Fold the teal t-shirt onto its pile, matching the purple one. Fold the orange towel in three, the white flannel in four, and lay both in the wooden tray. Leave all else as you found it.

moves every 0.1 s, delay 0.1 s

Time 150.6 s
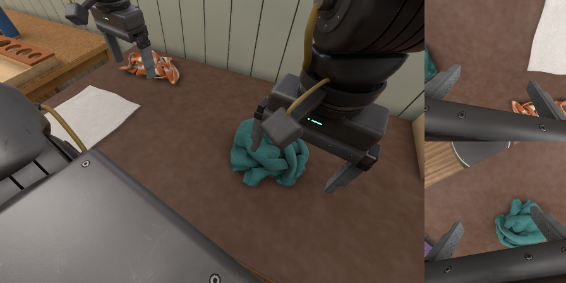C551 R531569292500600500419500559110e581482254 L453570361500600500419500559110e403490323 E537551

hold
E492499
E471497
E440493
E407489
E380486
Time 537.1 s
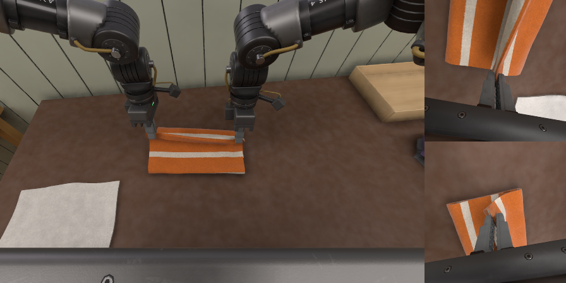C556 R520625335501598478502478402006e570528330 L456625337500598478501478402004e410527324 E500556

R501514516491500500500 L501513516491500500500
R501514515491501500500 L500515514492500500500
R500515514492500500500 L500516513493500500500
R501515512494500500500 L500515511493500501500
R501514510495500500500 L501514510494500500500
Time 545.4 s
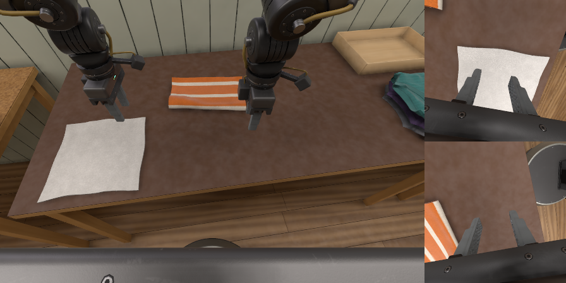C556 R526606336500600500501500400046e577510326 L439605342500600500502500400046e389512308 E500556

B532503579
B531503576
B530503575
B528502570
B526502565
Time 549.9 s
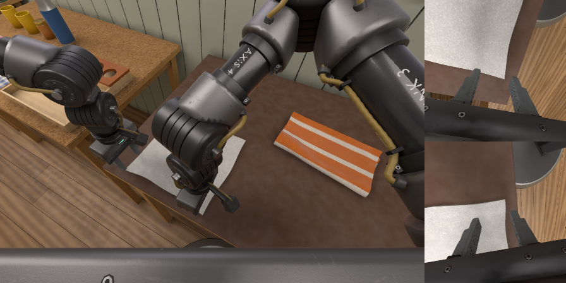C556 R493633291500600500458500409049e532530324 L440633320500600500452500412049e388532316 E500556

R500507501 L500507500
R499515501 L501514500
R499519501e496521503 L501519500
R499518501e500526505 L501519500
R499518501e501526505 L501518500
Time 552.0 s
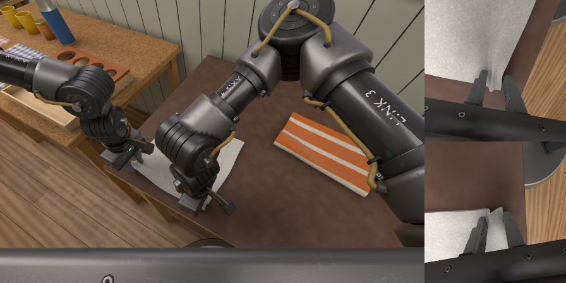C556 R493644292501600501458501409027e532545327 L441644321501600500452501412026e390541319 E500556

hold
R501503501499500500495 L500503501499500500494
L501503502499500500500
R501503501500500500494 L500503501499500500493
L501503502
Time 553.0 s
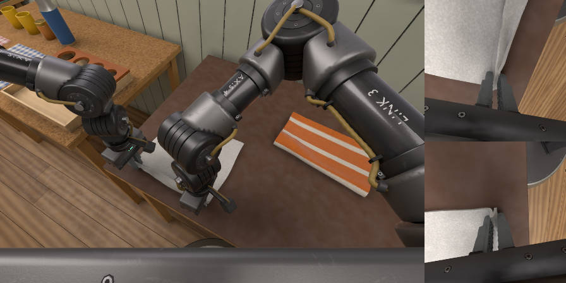C556 R493644293500600500458500409008e533545327 L441644322500600500452500412009e390541319 E500556

R501503501
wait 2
R502497502499500500500 L501498502499501501500
R502491503498500500500 L501492503
R503484504498500501500 L502485505498500501500
R504479505498500501500 L503479505
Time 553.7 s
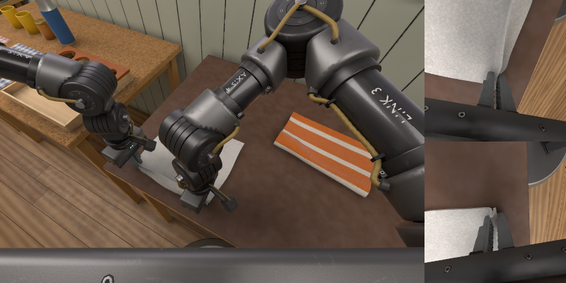C556 R494642294500600499458499409008e536542327 L442642322500600499452499412005e391538319 E500556

R505478506498500502500 L505478506498500501500
R506480508497500502500 L506480508498500502500
R507482512496500502500 L507482512497500502490
R508484515496500502500 L508483515497500502500
R509486516497500502500 L509486517497500502500
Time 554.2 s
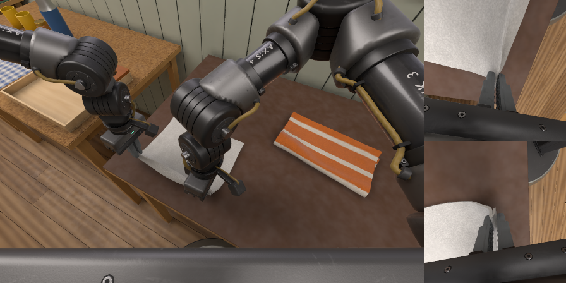C556 R496631298497600494458493409008e548535330 L444631327497600495452494412005e396530319 E500556

R510488517497500501500 L510488517497500502500
R510491518496501501500e526493502 L510491517497500502500
R511493519496502502500e526495501 L510492519497500502500e520492506
R511494519496502502500 L511494520497500502500
R511495519496502502500 L511495520496500502500
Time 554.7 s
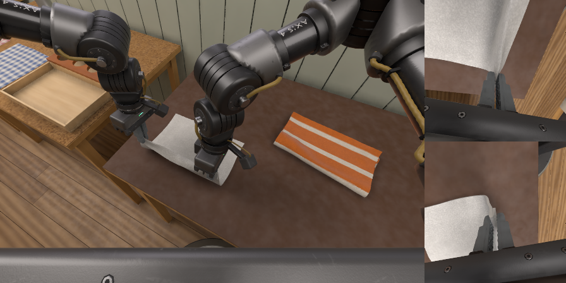C556 R502626308493599488457486411008e562532331 L449626336494599490452488413004e405526322 E500556

R512497520497501502500 L511497519496500502500
R512498520497501502500 L511498520497500502500
R511500520496502501500 L511500520497500502500
R511502519496502501500 L512502520497500502500
R511505519496501502500 L511505519497500502500
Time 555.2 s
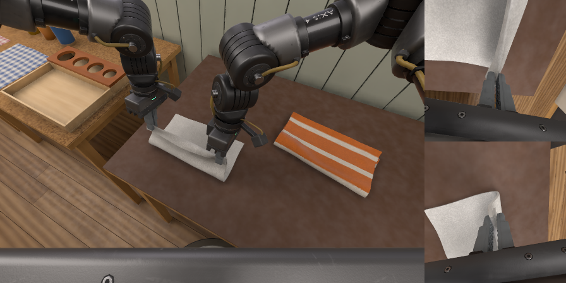C556 R507625318490598481455479413008e572534331 L455625347491598483453481414004e418528326 E500556

R511507520496501502500 L511507519497500502500
R511508519496502502500 L511508519497500502500
R511509518497502502500 L510509519497500502500
R510510517497501502500 L509510517498500502500
R509511516496500502500 L509511516498500502500
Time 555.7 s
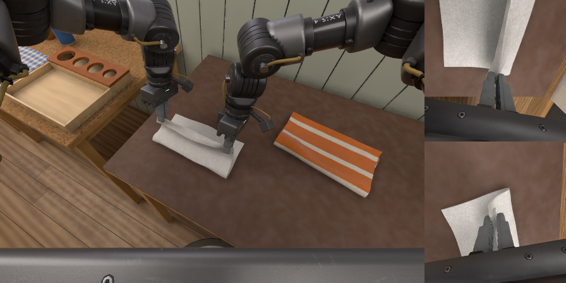C556 R513629328486596475454472416008e579538331 L460629356488597478454475415004e433533330 E500556

R508513515496500502500 L508513514498500502500
R508515514497500501500e500508501 L508515514498500502500
R507516512497500501500 L507516512498500501500
R505514510498500502500 L505515510498500501500
R504512507498500502500 L503512507
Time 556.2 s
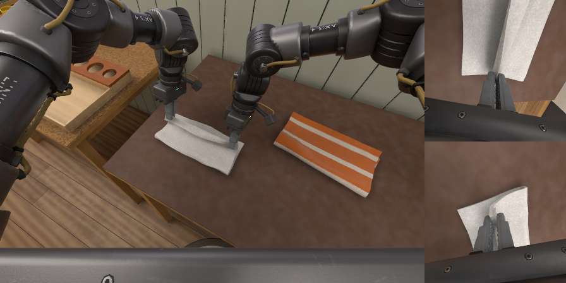C556 R516636335483594469455465418008e579543332 L464636363486596474455471416004e448543330 E500556

R503509505 L503508505
L502504502500501501500
R500501500
hold
hold
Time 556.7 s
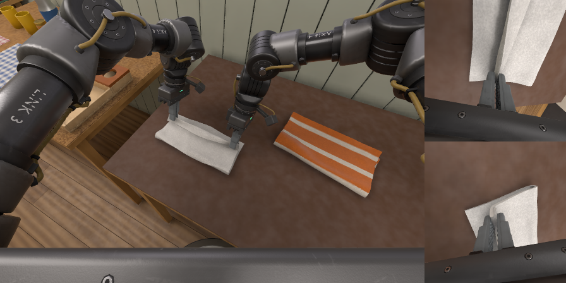C556 R517639337482593468456463418008e579545332 L465639365485595474454470417004e452546330 E500556

hold
R500500500501500499505 L499500500501500499510
R500500500503500498519 L499500499502500498523
R500500500506500497500 L499501499504500497500
R500499500507500496528 L500500500506500497521
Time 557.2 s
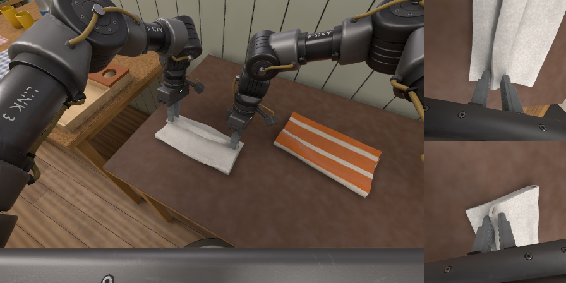C556 R517639337484595472455467417026e579544332 L465639365487596476453473416027e447544331 E500556

R500499500507500496500 L500499500506499497500
R500500499506500496506 L500499500505500497506
R500500500505500497500 L500500500504500497500
R500500501504500498500 L501500501503500498500
R503500505504500498500 L503499505504500498500
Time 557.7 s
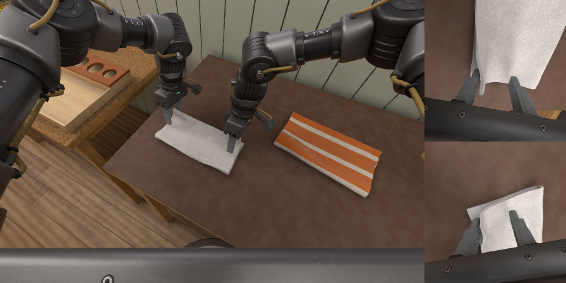C556 R517639337490598481453479414046e577542332 L465639365492598485453483414046e438541331 E500556

R506499510505500497500 L507498510505500497500
R509497515507500496500 L509497515507500496500
R510494517508500496500 L509495518509500495500
R508489515507500496500 L508489515508500495500
R506484512506500496500 L507484511506500496500
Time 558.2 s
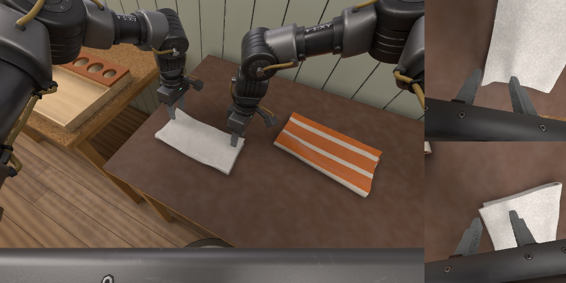C556 R521636344496600492452491413046e576538331 L469636372498600497452496412046e435540331 E500556

R503481506505500497500e497481497 L504481506504500498500
R501480501e498480496 L501481501
R500480499502500499500e499482496 L499479499
R499479498502500499500 L498479497
R498479497502500499500 L498479497
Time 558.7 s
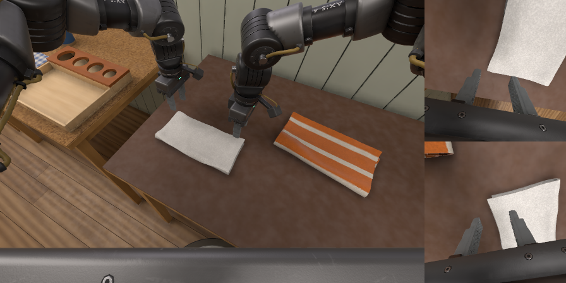C556 R522626345499600499452498412046e575529330 L470626374500600500452500412046e432533329 E500556

R498481495501500499500 L498482495
R498486495 L498485496
R498490496501500499500 L498489497
R498494498 L499494498
R499497500500500500500
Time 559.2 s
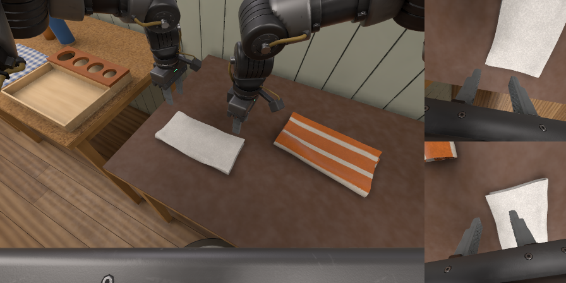C556 R521620343500600500452500412046e575525329 L469620372500600500452500412046e430528328 E500556

R500500500
hold
hold
L499500500
R501500500 B500500499
R502500499 L498500500 B500500497
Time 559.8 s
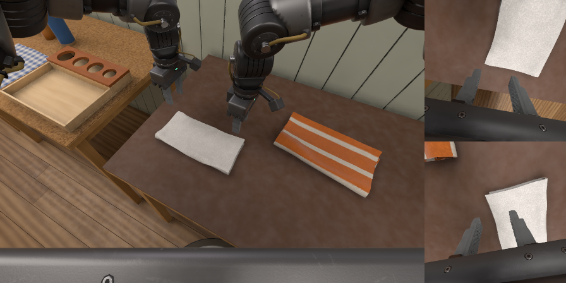C556 R521620343500600500452500412046e575524328 L469619372500600500452500412046e430528328 E500556

R503500499500501500500 L498500499500499500500 B500500495
R503500499 L497500499 B500500493
R503500499500501500500 L496500499500499500500 B500500492
R503500499 L494500498500499500500 B500500491
R503500499 L492500498500499500500 B500500489
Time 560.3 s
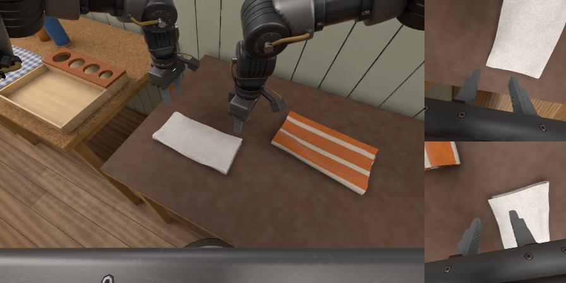C556 R522620343500600500451500413046e577524328 L467620371500600500453500412046e428528328 E500556

R503500500500501500500 L490499498500498500500 B500500487
R503499500 L488499497500498500500 B500500487
R503499499 L487500496500497500500 B500500486
R503500499 L485500496500497500500 B500500484
R503500499 L484500496500497500500 B500500482
